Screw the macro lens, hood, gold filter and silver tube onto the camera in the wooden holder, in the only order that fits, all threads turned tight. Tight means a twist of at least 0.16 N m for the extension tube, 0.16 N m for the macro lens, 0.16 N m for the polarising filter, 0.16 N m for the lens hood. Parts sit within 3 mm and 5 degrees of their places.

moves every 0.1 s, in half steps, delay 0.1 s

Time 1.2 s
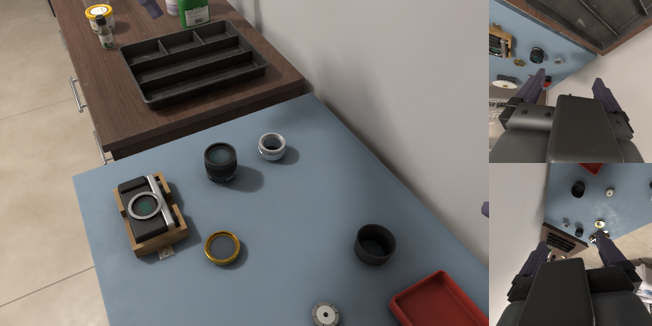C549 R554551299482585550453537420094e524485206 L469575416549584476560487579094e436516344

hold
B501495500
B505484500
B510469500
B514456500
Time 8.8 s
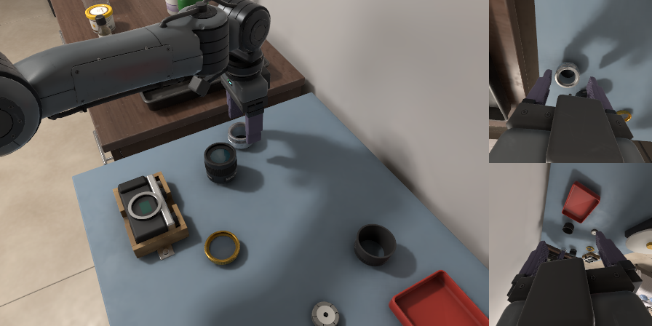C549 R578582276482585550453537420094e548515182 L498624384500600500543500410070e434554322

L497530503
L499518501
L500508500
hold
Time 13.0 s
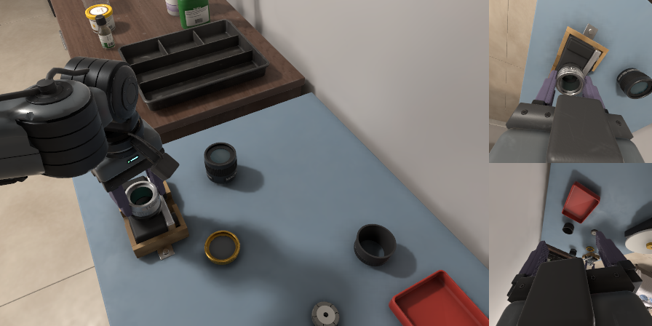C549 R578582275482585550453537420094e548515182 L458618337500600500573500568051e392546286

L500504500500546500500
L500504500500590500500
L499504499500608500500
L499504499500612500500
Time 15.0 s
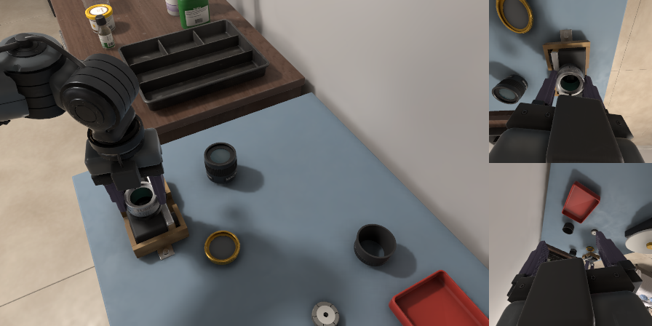C549 R578582276482585550453537420094e547515182 L458618336500600500401500488051e387546294

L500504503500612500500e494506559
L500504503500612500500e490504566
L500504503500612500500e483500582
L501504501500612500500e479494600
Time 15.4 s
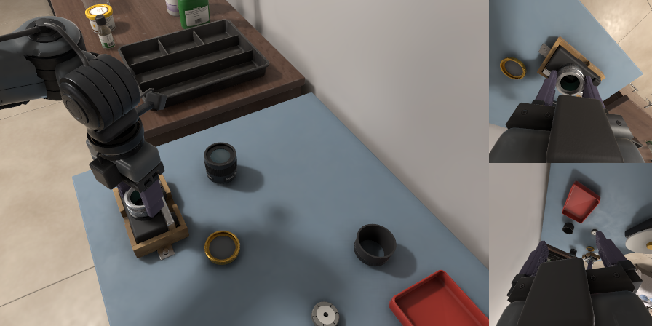C549 R578582276482585550453537420094e547515182 L458619336500600500418500558051e387548304

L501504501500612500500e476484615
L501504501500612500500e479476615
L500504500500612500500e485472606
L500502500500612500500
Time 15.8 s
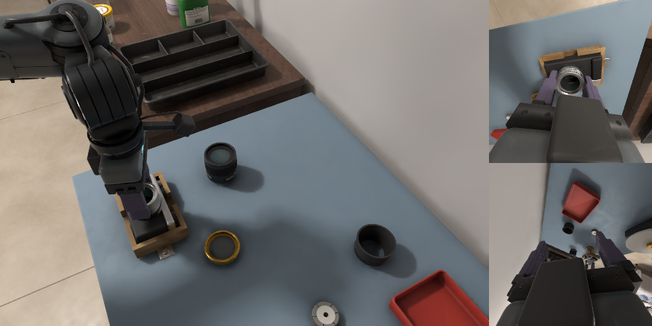C549 R578582276482585550453537420094e547515182 L458619337500600500499500600051e384545326

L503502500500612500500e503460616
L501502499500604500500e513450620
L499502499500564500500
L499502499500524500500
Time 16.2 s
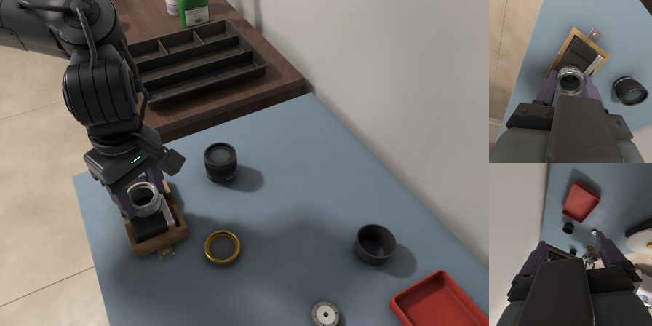C549 R578582276482585550453537420094e547515182 L458619337500600500569500573051e385537350

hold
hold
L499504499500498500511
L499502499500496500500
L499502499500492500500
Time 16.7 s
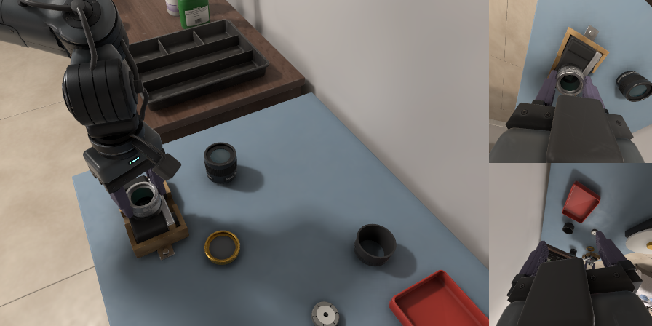C549 R578582276482585550453537420094e547515182 L458619337500600500572500569051e386535353

L499502499500480500500
L499500499500444500500
L501498499500408500500
L501500499500394500500e489526438
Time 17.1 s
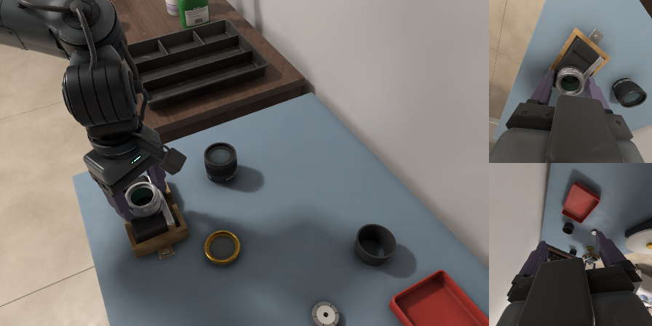C549 R578582276482585550453537420094e547515182 L458619337500600500555500583062e385536350

L500502500500392500500
L497502500500390500500e494528424
L499500501501390501500
L500500500501390501500e507528408
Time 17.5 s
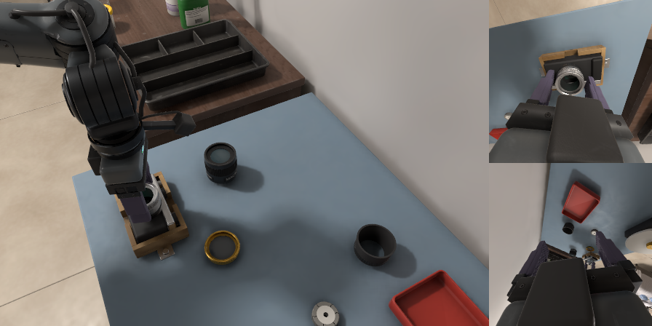C549 R578582276482585550453537420094e547515182 L458619337500600500476501597062e383542335

L501500499501390501500
L501500499500392500500e517518392
L503500500501392499500e517508373
L500500500501390501500
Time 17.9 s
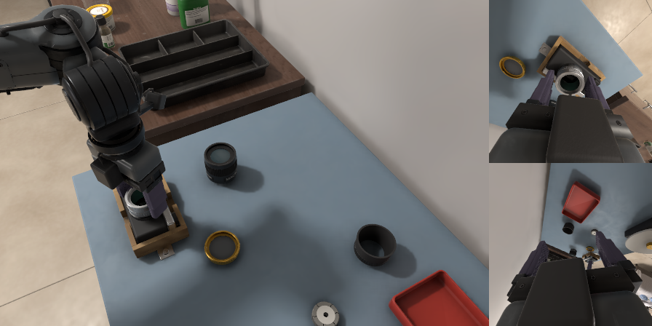C549 R578582275482585550453537420094e548515182 L458619337500600500412500548062e386547314

L499498499501390501500
L501496504503392500500
L499498504500392500500
L500500500500392500500
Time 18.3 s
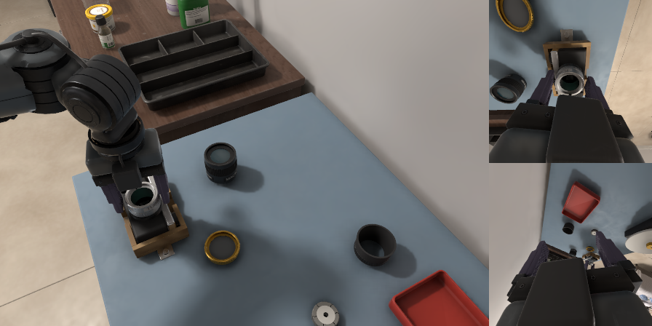C549 R578581276482585550453537420094e548515182 L458619336500600500406500466062e388547295

L501500499503392500500
L501500501503392500500
L499500501500392500500
L501500499500392500500
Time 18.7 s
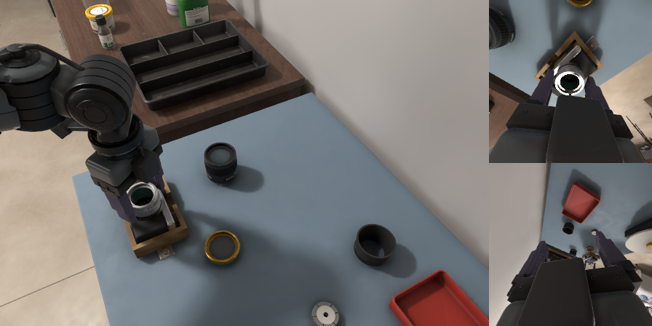C549 R578582276482585550453537420094e548515182 L458619337500600500462500407062e386545290

L503498500500392500500
L500498503500392500500
L499500501500392500500
L499502499501392501500
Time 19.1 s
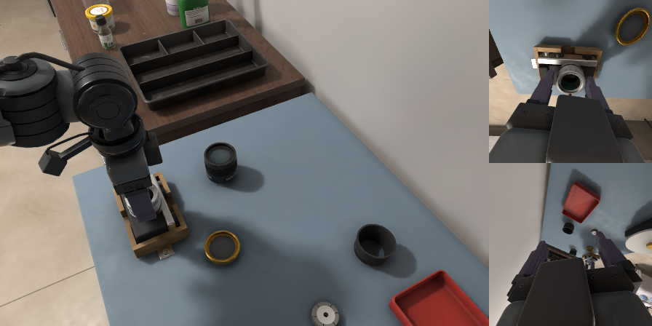C549 R578582276482585550453537420094e548515182 L458619337500600499543499410062e386544286

L500500500501392501500
L500500500500392500500
L501500499500392500500
L500500500500390500500
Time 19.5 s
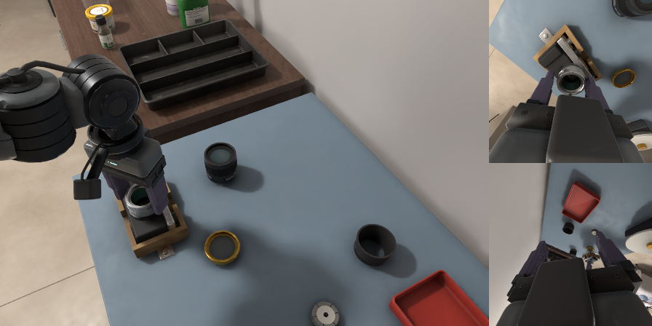C549 R578582276482585550453537420094e548515182 L458619337500600499596500471062e387543285

L500500503501390501500
L500500500501392501500
L500500500500400500500
L500500500500438500500
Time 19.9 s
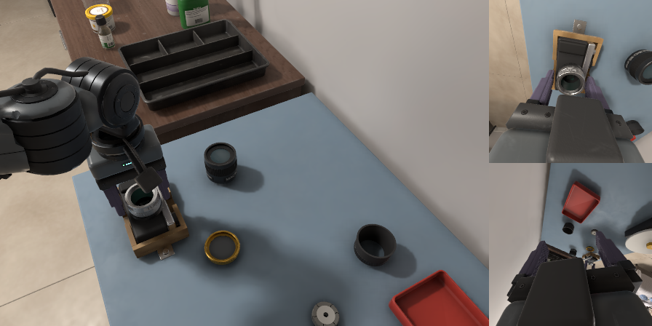C549 R578582276482585550453537420094e548515182 L458619337500600500585500552062e390545285

hold
L499500501501498501500
L499500501500500500500
hold
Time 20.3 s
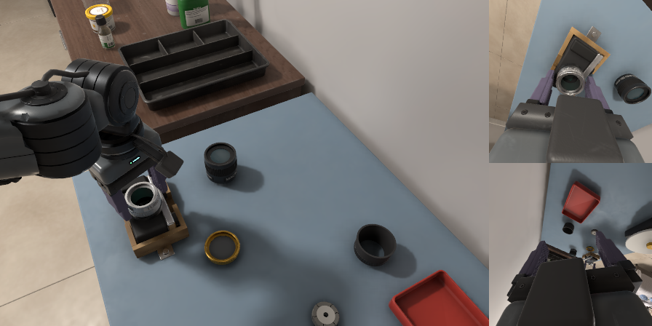C549 R578582276482585550453537420094e548515182 L458619336500600500568500574062e391546286

hold
L500500500500502500482
L500500500500504500500
L500500500500508500500
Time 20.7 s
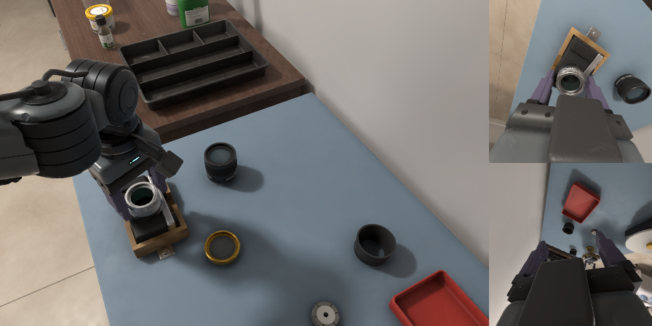C549 R578582276482585550453537420094e548515182 L458619337500600500568500573062e392545285

L500500500500520500500
L500500500500556500500
L500500500500590500500
L500500500500606500492
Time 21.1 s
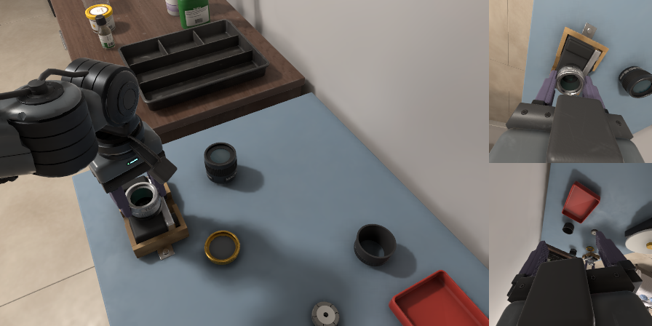C549 R578582275482585550453537420094e548515182 L458619336500600500582500557051e390545285

L500500500500610500500
L500500500500610500500
L500500500500608500500
L499500501500608500500
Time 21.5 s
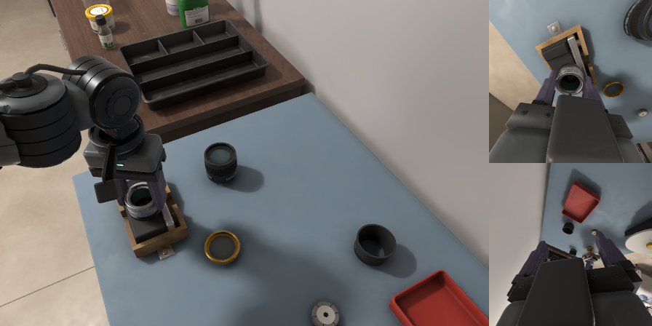C549 R578582275482585550453537420094e548515182 L458619336500600500598500478051e387544286

L497500500500610500500
L497500500500610500500
L497500500500608500500
L500500500500608500500
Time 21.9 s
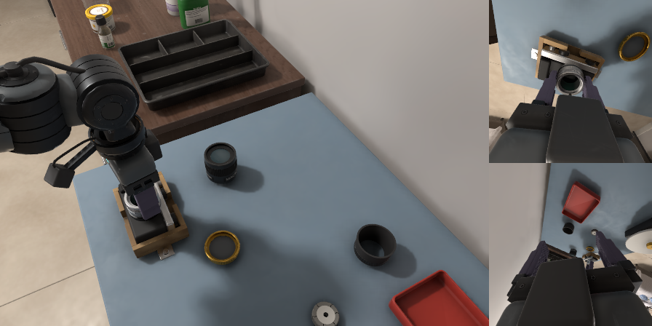C549 R578582276482585550453537420094e548515182 L458619336500600500549500413051e385543287

L500502500500608500500
L499500501500608500500
L499500501500610500500
L499500501500610500500
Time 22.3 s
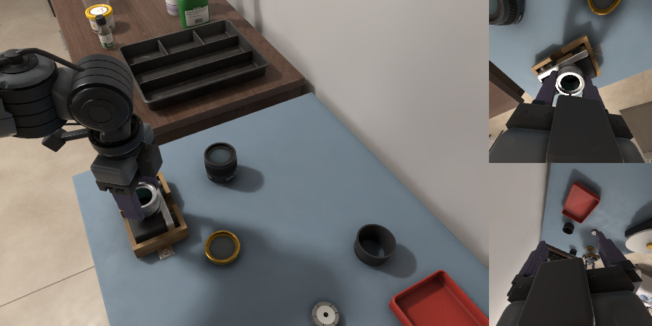C549 R578582275482585550453537420094e548515182 L458619336500600500469500405051e386544289

L499500501500608500500
L500502503500608500500
L500502503500608500500
L500500503500608500500
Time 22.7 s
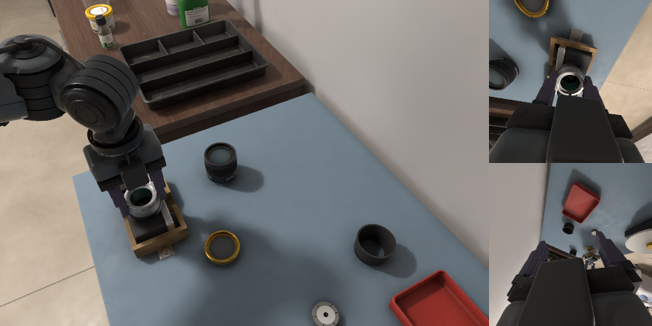C549 R578582275482585550453537420094e548515182 L458619336500600500408500460051e387546295

L500500503500608500500
L500500503500608500500
L501500501500610500500
L501500501500610500500e483488599
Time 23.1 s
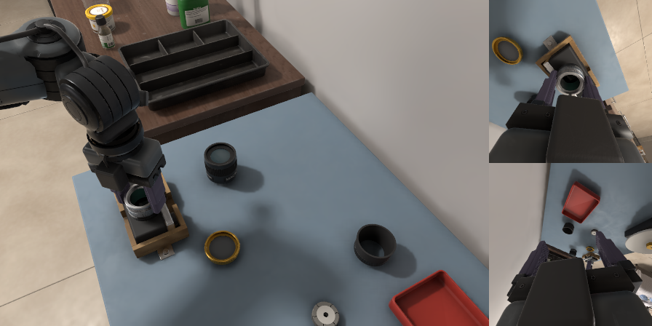C549 R578582275482585550453537420094e548515182 L458619336500600500409500540051e387548307

L501500501500610500500
L501500501500608500500e487476600
L501500501500608500500e495476591
L500500500500608500500
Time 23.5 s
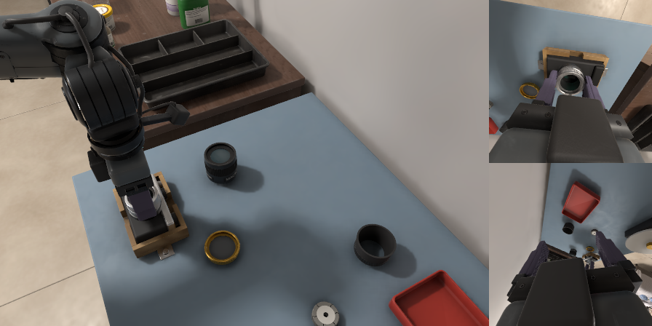C549 R578582275482585550453537420094e547515182 L458619336500600500460500592051e383544329

L500500500500608500500e503472579
L500500500500610500500
L501500499500610500500e517464582
L501500499500610500500e527456592
